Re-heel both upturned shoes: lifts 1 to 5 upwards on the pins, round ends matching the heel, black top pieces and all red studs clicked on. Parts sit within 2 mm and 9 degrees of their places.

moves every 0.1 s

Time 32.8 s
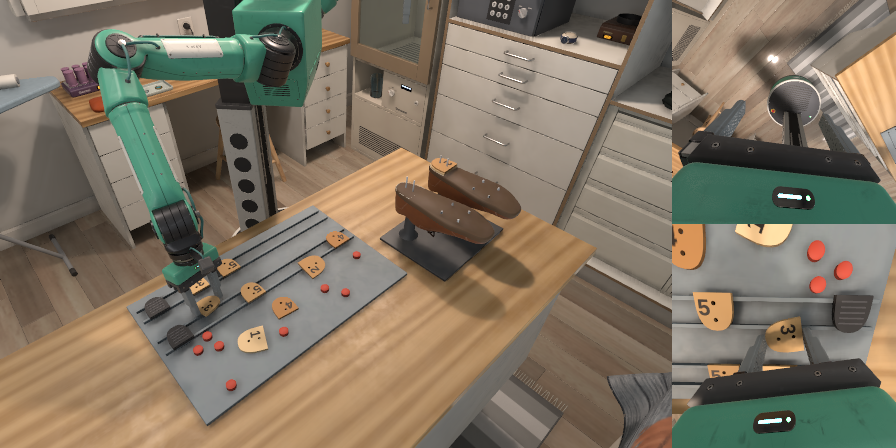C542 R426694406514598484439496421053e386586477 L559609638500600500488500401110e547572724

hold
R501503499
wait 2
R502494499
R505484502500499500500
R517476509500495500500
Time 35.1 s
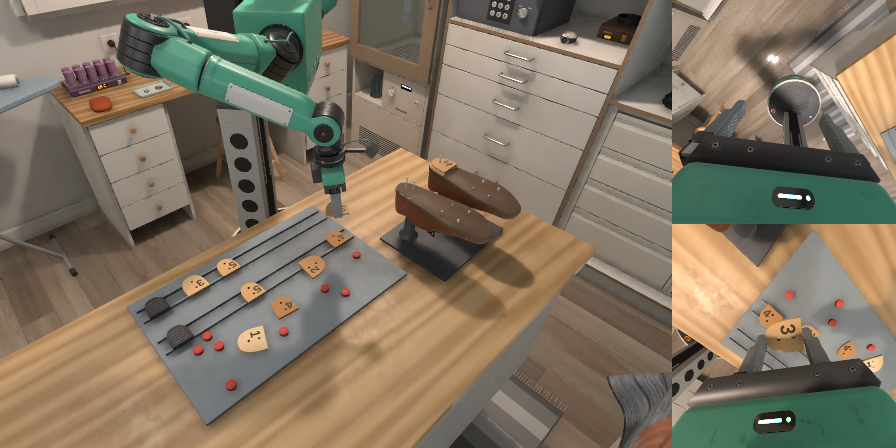C542 R502661451509600500512499401053e413575460 L559609638500600500488500401110e547572724

R548486527500486502500
R548486527500487501500
R548486527500487501500e537533477
R547486527500487502500
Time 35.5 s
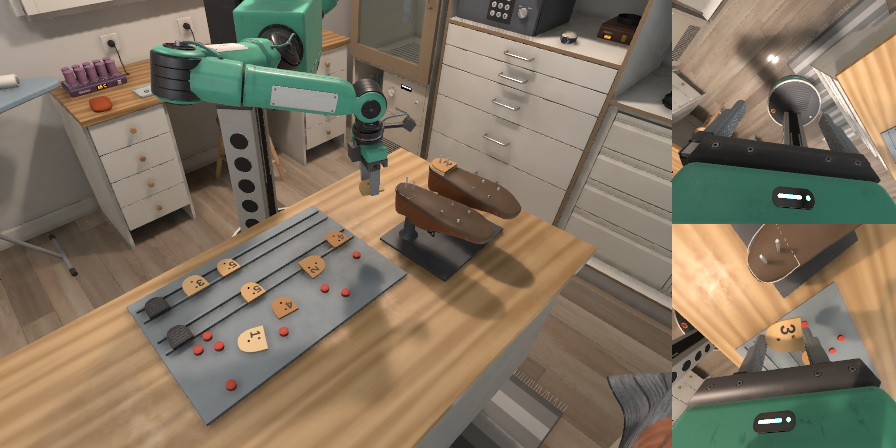C542 R521654463507600501531499405053e428586449 L559609638500600500488500401110e547572724

R547486527500486502500
R547486526500486502500
R546487526500487502500
R547488526500487502500e579567502
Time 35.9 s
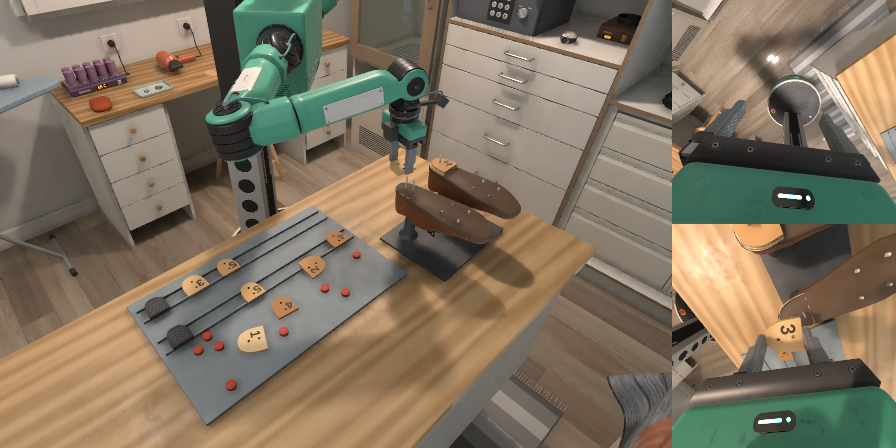C542 R541647474503600502549500413053e454613442 L559609638500600500488500401110e547572724

R548489527499486502500e579547510
R547490527499486502500e571519513
R544493526499488502500e560500513
R535498519499492501500e542492510
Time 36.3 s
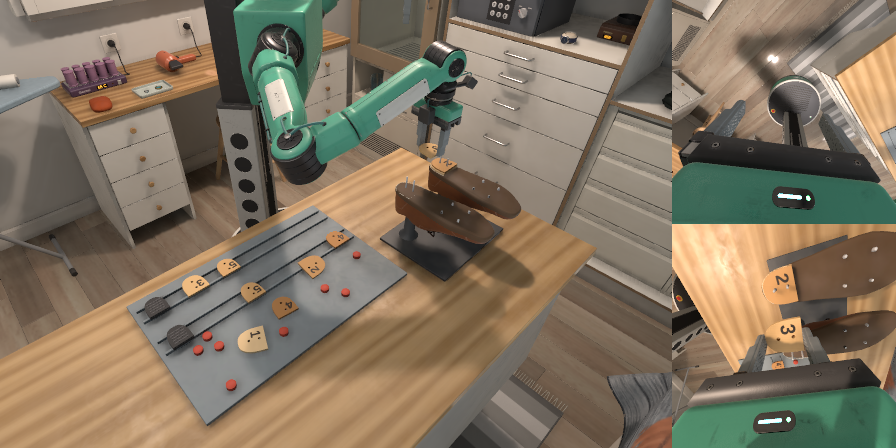C542 R560643485500600501565501424053e483625446 L559609638500600500488500401110e547571724

R524502512499495500500e527489507
R512505505e510491502
R504506501e502495500
R501506499e499495499
